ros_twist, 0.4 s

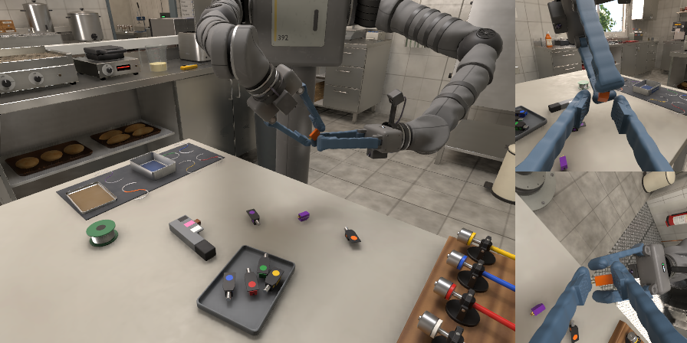R 601 52 175, -46 54 -70, -30 65 70, 26. L 601 76 155, 26 -97 0, -95 -25 -17, 28. Camera 1241 33 415, -87 -13 -47, -15 99 -1

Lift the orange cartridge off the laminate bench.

right_twist: {linear: {x: 0.000, y: 0.001, z: -0.001}, angular: {x: 0.00, y: 0.01, z: -0.01}}
right_gripper: {position: 0.018}
left_twist: {linear: {x: 0.000, y: 0.000, z: 0.000}, angular: {x: 0.00, y: 0.00, z: 0.00}}
left_gripper: {position: 0.028}
